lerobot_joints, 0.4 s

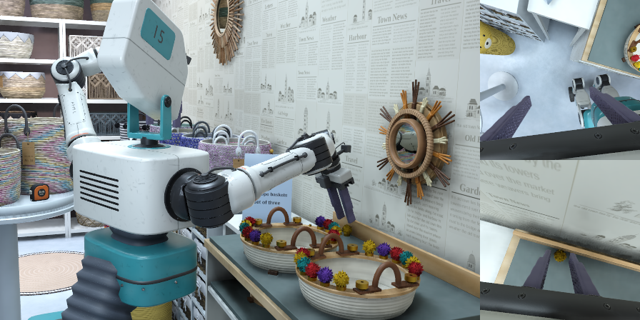R joints 105 8 -108 46 -87 75 -126, 704 -138 878, 38 -11 -92, -28 -96 0, 40. L joints -3 143 36 87 -33 110 -152, 327 296 1156, 0 0 -100, 0 -100 0, 128. Torso joints 215. Base. Camera -646 -1027 1274, 70 70 -14, 71 -70 2
{"right_j1.pos": 104.7, "right_j2.pos": 8.1, "right_j3.pos": -108.1, "right_j4.pos": 45.7, "right_j5.pos": -87.2, "right_j6.pos": 75.1, "right_j7.pos": -125.9, "right_grip.pos": 31, "left_j1.pos": -3.0, "left_j2.pos": 143.2, "left_j3.pos": 36.4, "left_j4.pos": 87.2, "left_j5.pos": -33.2, "left_j6.pos": 110.5, "left_j7.pos": -151.6, "left_grip.pos": 100, "t1.pos": 215.3, "forward.pos": 0.0, "left.pos": 0.0, "turn_left.pos": 0.0}

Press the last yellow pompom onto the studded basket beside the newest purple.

{"right_j1.pos": 102.4, "right_j2.pos": 9.2, "right_j3.pos": -109.2, "right_j4.pos": 48.8, "right_j5.pos": -88.8, "right_j6.pos": 72.3, "right_j7.pos": -123.2, "right_grip.pos": 31, "left_j1.pos": -3.0, "left_j2.pos": 143.2, "left_j3.pos": 36.4, "left_j4.pos": 87.3, "left_j5.pos": -33.2, "left_j6.pos": 110.5, "left_j7.pos": -151.6, "left_grip.pos": 100, "t1.pos": 215.3, "forward.pos": 0.0, "left.pos": 0.0, "turn_left.pos": 0.0}
